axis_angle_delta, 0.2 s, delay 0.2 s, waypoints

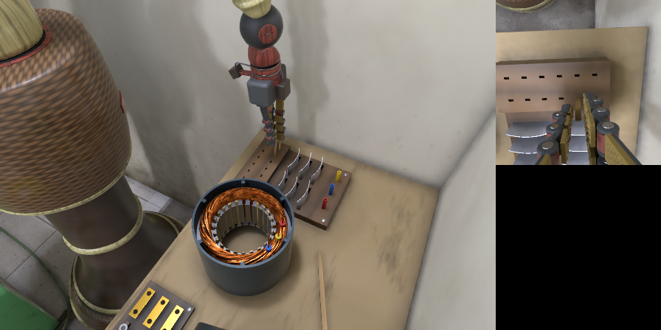R 546 -157 104, 7 -8 -99, 73 69 0, 13. Camera 335 -710 684, 16 63 -76, 95 -29 -4

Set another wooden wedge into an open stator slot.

position: -0.1 0.0 0.0; rotation: 0.97 0.22 0.05 0.5; gripper: 0.0
